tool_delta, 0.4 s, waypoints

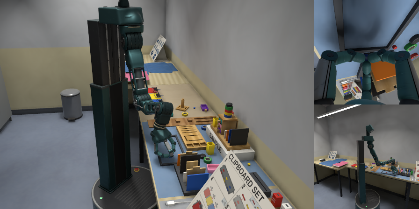R 71 730 1036, 40 88 -25, 89 -44 -12, 8, tips 0 -12 136, 10 6 136, -11 6 136. Base. Camera 1569, 0 40 92, 100 -1 0

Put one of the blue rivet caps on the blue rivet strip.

R633516472476481541492t500506496i491495493m509495493 B500500500
